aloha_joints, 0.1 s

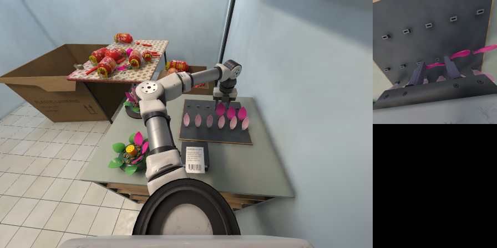R joints -24 97 90 89 83 89 120, 769 -194 85, 0 -1 -100, -8 -100 1, 47. Torso joints 581. Base. Head 0 50. Camera 247 0 568, 64 0 -77, 0 -100 0
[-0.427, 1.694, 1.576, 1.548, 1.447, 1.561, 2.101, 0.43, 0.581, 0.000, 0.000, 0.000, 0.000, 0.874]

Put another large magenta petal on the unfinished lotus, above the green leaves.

[-0.489, 1.766, 1.510, 1.599, 1.374, 1.618, 1.978, 0.37, 0.581, 0.000, 0.000, 0.000, 0.000, 0.874]
